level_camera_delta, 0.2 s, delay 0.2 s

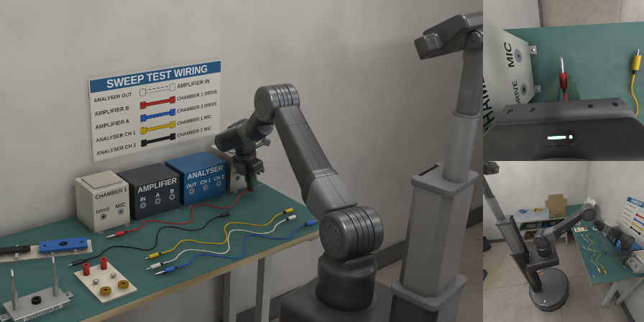R 73 947 2033, 19 97 17, 65 0 -76, 14. Base. Camera 989, 1 39 92, 100 -4 0

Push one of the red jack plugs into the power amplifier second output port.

R469458473500467499487 B500500500
